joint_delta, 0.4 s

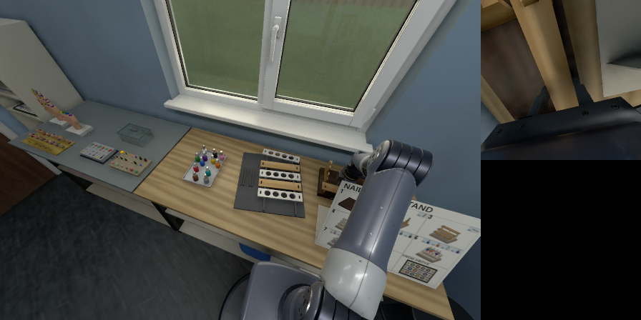R joints 14 69 58 0 53 77, 622 -143 49, 0 -1 -100, -100 3 0, 47. Torso joints 547. Base. Camera 16 178 810, 63 22 -75, 32 -95 0

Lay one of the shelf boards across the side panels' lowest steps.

R500505497499498500495 B500500500
